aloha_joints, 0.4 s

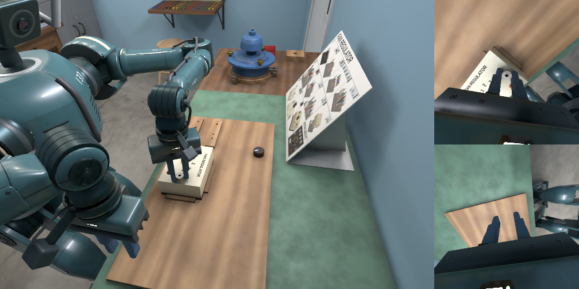R joints 135 61 -118 124 -66 89 -31, 350 -247 142, 0 0 -100, -100 2 0, 30. L joints 95 13 -85 103 96 -94 -151, 370 -21 82, -1 -1 -100, -88 -47 1, 20. Torso joints 242. Base. Camera 560 -424 548, -17 74 -65, 98 20 -3
[1.653, 0.234, -1.487, 1.805, 1.682, -1.637, -2.642, 0.19, 2.358, 1.065, -2.068, 2.167, -1.157, 1.545, -0.547, 0.28, 0.242, 0.000, 0.000, 0.000]

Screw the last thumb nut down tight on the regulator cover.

[1.657, 0.238, -1.492, 1.808, 1.680, -1.630, -2.310, 0.32, 2.358, 1.064, -2.068, 2.167, -1.157, 1.545, -0.547, 0.28, 0.242, 0.000, 0.000, 0.000]
